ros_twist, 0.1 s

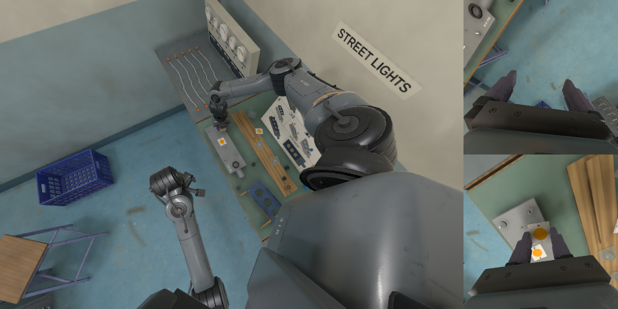R 438 -465 879, 1 -7 -100, -77 -63 4, 39. L 388 -53 1056, 0 0 -100, 0 100 0, 94. Base. Camera 183 -50 1726, 15 -32 -94, -91 -42 0

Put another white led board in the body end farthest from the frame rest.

right_twist: {linear: {x: 0.040, y: 0.053, z: -0.086}, angular: {x: 0.17, y: 0.10, z: 0.59}}
right_gripper: {position: 0.034}
left_twist: {linear: {x: 0.000, y: 0.000, z: 0.000}, angular: {x: 0.00, y: 0.00, z: 0.00}}
left_gripper: {position: 0.094}
cmd_vel: {linear: {x: 0.000, y: 0.000}, angular: {z: 0.00}}
